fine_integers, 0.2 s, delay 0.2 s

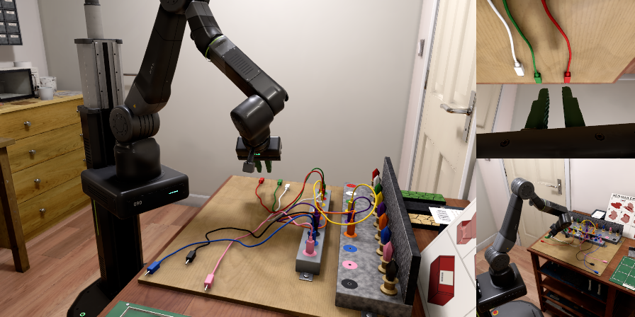R 471 166 79, -32 57 -76, -84 -54 -6, 17. Camera 1119 -547 407, -69 66 -30, 69 73 0
47129,16614,7949,-23282,12300,8208,1655

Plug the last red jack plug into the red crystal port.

44221,17236,5158,-21661,12712,10034,1655
